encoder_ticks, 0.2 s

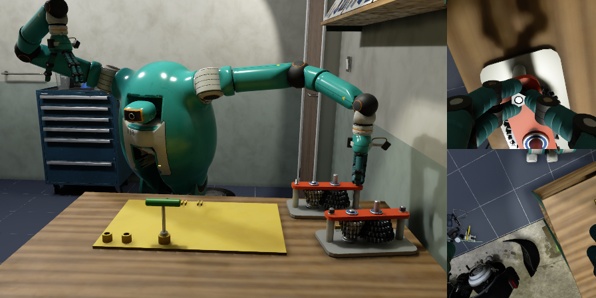R joints 107 72 -46 115 126 -115 -11, 315 -198 401, 0 0 -100, 0 100 0, 126, tips 0 -75 146, 12 74 147, -12 74 147. L joints 114 133 -134 64 -71 74 -48, 84 788 110, 1 0 -100, 100 10 1, 1, tips 0 11 145, 12 -8 146, -12 -7 146. Torso joints 480. Base. Camera 1347 933 507, -87 -42 -24, -44 90 1
3260,2865,1521,3352,3481,741,1925,126,0,-75,146,12,74,147,-12,74,147,3350,3563,525,2771,1244,2888,1500,1,0,11,145,12,-8,146,-12,-7,146,480,0,0,2048

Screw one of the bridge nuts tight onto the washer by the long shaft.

3260,2865,1522,3353,3481,741,1926,126,0,-75,146,12,74,147,-12,74,147,3365,3569,526,2770,1227,2901,1170,0,0,2,142,12,-4,144,-12,-1,144,480,0,0,2048
